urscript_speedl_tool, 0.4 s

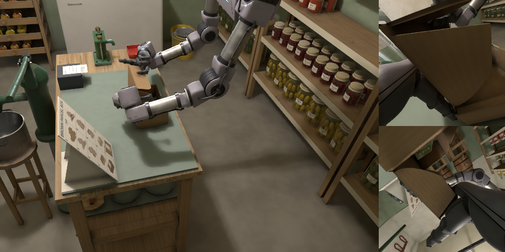R -215 715 1187, -62 -28 -73, 73 13 -67, 96, tips 15 -12 123, 26 104 125, 5 106 126, -11 40 66, -27 37 59. L -211 853 1064, 1 98 21, 46 18 -87, 96, tips 15 12 123, 26 -105 124, 5 -107 126, -11 -40 66, -27 -38 59. Base. Camera 1726, 4 66 75, 100 -6 0

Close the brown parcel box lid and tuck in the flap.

speedl(in_tool([-0.009, 0.004, -0.008, 0.00, 0.59, 0.28]), a=5) # right
rq_move(0) # right
set_thumb([0.000, 0.000, 0.000]) # right
set_index([0.000, 0.000, 0.000]) # right
set_middle([0.000, 0.000, 0.000]) # right
set_ring([0.000, 0.000, 0.000]) # right
set_little([0.000, 0.000, 0.000]) # right
speedl(in_tool([0.000, 0.000, 0.000, 0.00, 0.00, 0.00]), a=5) # left
rq_move(0) # left
set_thumb([0.000, 0.000, 0.000]) # left
set_index([0.000, 0.000, 0.000]) # left
set_middle([0.000, 0.000, 0.000]) # left
set_ring([0.000, 0.000, 0.000]) # left
set_little([0.000, 0.000, 0.000]) # left
set_base([0.000, 0.000, 0.000])
